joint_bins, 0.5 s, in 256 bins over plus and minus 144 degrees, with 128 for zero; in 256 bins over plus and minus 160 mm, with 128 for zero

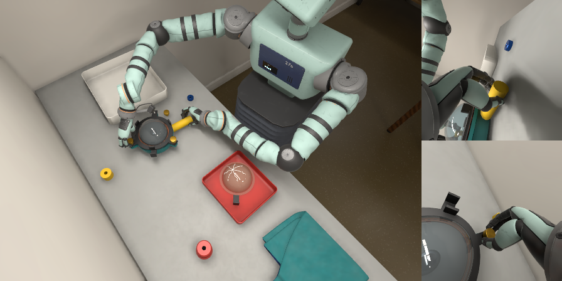R joints 73 64 -61 81 90 -60 34, 650 -279 84, -1 0 -100, 95 31 -1, 19, tips 12 24 104, 18 54 105, 3 56 105. L joints 79 18 -83 94 38 -27 21, 411 -214 24, 36 -40 -84, 19 92 -35, 25, tips 15 -20 104, 20 -58 105, 6 -58 105. Torso joints 196. Base. Camera 816 268 979, -37 -31 -88, -66 75 1

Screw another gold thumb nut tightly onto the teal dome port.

136 119 121 126 122 92 201 13 128 129 127 128 126 127 128 127 128 128 128 128 128 128 128 128 33 128 128 128 128 128 128 128 128 128 128 128 128 128
